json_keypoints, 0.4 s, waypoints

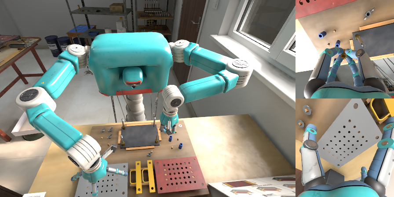R 556 -155 81, 0 -1 -100, 100 -3 0, 126, tips 0 -82 118, 98 0 106, 0 81 119, -98 0 106. L 390 143 111, 0 0 -100, 50 -87 0, 10, tips 0 10 123, 13 0 123, 0 -13 122, -10 0 123. Base. Camera 767 -1 671, -73 10 -67, 12 99 1
{"right": {"points": [556.0, -154.9, 200.9, 483.3, -153.1, 80.7, 629.3, -157.9, 81.0], "thumb": [0.0, -82.2, 118.4], "index": [98.4, 0.0, 106.3], "middle": [0.0, 80.9, 119.3], "ring": [-98.4, 0.0, 106.1]}, "left": {"points": [389.1, 143.5, 231.2, 397.3, 130.2, 111.2, 382.1, 156.5, 111.1], "thumb": [0.0, 10.3, 123.2], "index": [13.4, 0.0, 123.2], "middle": [0.0, -13.4, 122.5], "ring": [-10.5, 0.0, 122.5]}, "base": [0.0, 0.0, 0.000]}

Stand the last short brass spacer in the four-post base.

{"right": {"points": [556.0, -154.9, 201.0, 483.3, -153.1, 80.9, 629.3, -157.9, 81.2], "thumb": [0.0, -82.7, 118.3], "index": [98.2, 0.0, 106.4], "middle": [0.0, 80.8, 119.5], "ring": [-98.5, 0.0, 106.0]}, "left": {"points": [299.4, 97.2, 262.5, 304.6, 88.5, 142.5, 294.6, 105.8, 142.5], "thumb": [0.0, 0.1, 117.6], "index": [-1.5, 0.0, 115.3], "middle": [0.0, -0.1, 114.8], "ring": [1.9, 0.0, 116.0]}, "base": [0.1, 0.0, 0.000]}
